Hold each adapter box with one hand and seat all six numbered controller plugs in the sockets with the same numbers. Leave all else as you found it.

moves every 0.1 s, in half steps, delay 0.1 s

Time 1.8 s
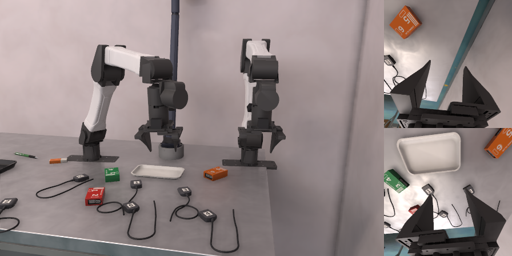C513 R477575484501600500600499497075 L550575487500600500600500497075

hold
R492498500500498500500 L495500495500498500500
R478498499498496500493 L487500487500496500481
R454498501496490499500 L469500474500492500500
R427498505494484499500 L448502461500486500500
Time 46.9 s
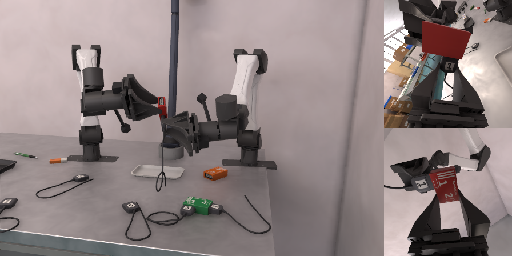C513 R480538479599486503490451587045 L479551474401510494505584553034

R503498480499510498500 L501490523497514505500
hold
hold
L501492521497512503500
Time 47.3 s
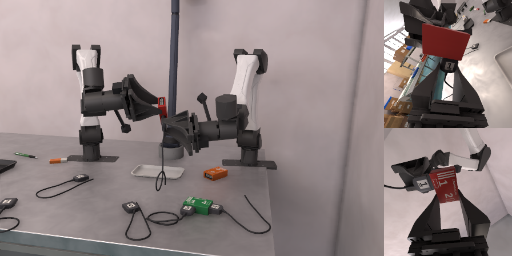C513 R480538478599486503491451587045 L479551475401509495505585553034

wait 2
R501500469497516497500 L504484536495520505500
R502502457495522497500 L506478553494528509500
R501502445495530497500 L510470570491538510500
R500504434493538496500 L514464586488548514500
R498506421493542496500 L517458599486556515500
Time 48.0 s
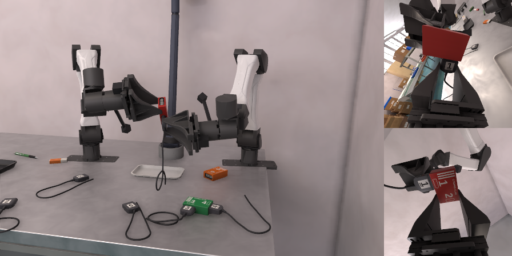C513 R480539478599486502491451587045 L479551476400509496505585553034

R496510413491548496500 L521458608486562517500
R496510413 L522462604486560515500
L523464602484560515500
hold
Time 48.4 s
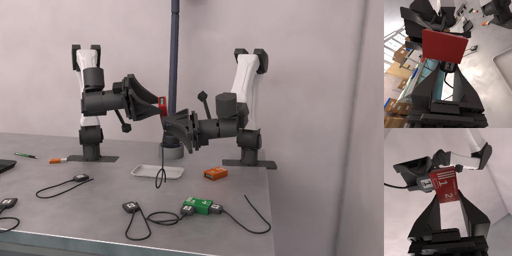C513 R480538477599486501492450586045 L479549477400508497505585553034

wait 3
R499504438488534497500 L515474574487544511500
R503500464490520498500 L508486543492526506500
R502496490492506498500 L505500512498506501500
R502496511494494501500 L504510484503490497500
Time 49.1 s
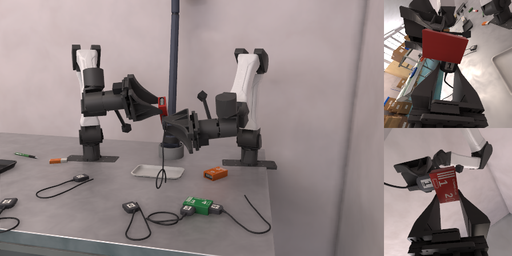C513 R480538478599486502491450586045 L479550477401509496505584554034

R500494518494488501500 L503514472503482495500
R499494522496486501500 L501516469504480493500
R497494520 L500514473
hold
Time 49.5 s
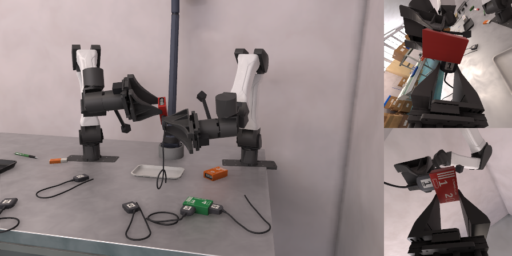C513 R480538479599486505489451586045 L479551475401511492505584554034

hold
R499498506498498500500 L498504491500494498512
R499500494498504500500 L496496507500502502500
R500500492 L500496508498504501500
L506500501
L519502498
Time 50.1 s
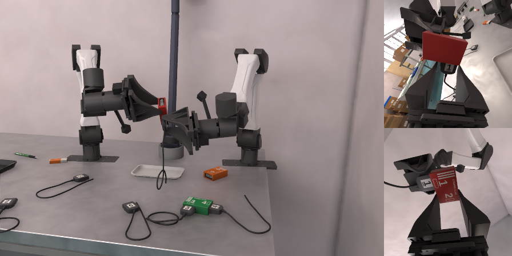C513 R480539478599486503490451587045 L479550476401510494505584554046

L532502497
R499496498500502498500 L536504496497498497500
R498492493502504499500 L532508493494496492522
R495488480514510503500 L514522491489494485500
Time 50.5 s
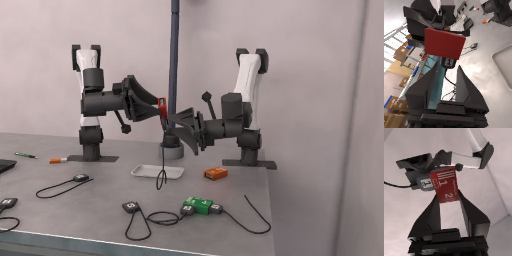C513 R480539478599486503491451586045 L484551475401510493505585553046

R489484462525516506500 L493534488484494480500
R479480443541524510500 L478544490480496472500
R467480430555532511500 L472554497479498466500
R455482431563536513500 L478560505478500462500
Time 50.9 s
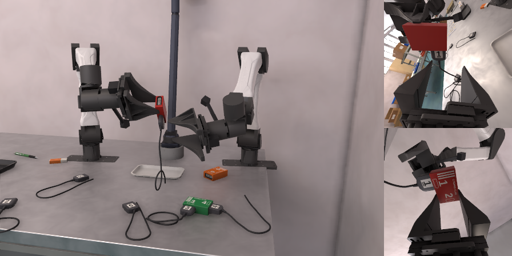C513 R478537472599490492500438578045 L484556474403521488514588545068

R449484438567538514500 L486564509477504459500
R441486453567540514500 L493564513475508457500
R436486466566542516500 L498562518476512455500
R430490481566542516500 L505560522476518453500
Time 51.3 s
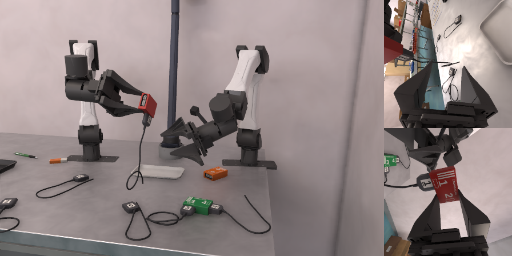C513 R469534461595508468522413544045 L480567475411543485537587532068

R428492493567542514500 L512558526476522453500
R425496511567540512500 L521556532477528451500
R426498525567540514500 L530552538477532449500
R430500541567540514500 L539546542480536448500
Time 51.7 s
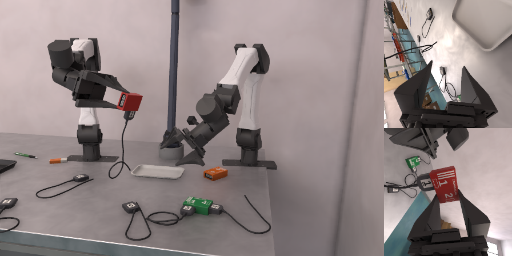C513 R455534459582535454537407496045 L482578480426566488565575512068

R438504551567540514500 L545540542482540448500
R456526547568538516500 L556532540482544448500
R471554536568538518500 L563524538484548449500
R484588517564538524500 L569514537486554449500
